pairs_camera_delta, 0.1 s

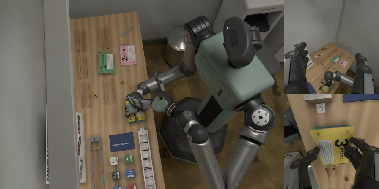R -36 105 1769, 1 35 94, -99 14 -4, 66, tips 0 -42 145, 23 55 146, 0 42 147, -23 43 147. L 5 -30 1215, -71 -55 45, 68 -71 20, 126, tips 0 76 145, 23 -74 147, 0 -74 147, -23 -74 147. Base. Camera 1758, -1 -33 -94

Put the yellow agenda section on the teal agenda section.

R: position x=+1 y=+3 z=-1 grip=-15 thumb thumb_x=+0 thumb_y=+9 thumb_z=-1 index index_x=+0 index_y=-13 index_z=+0 middle middle_x=+0 middle_y=+0 middle_z=+0 ring ring_x=+0 ring_y=+0 ring_z=+0 | L: position x=+0 y=+0 z=+0 rotation rx=+0.0 ry=+0.1 rz=+0.0 | base forward=+0 left=+0 turn_left=+0.0
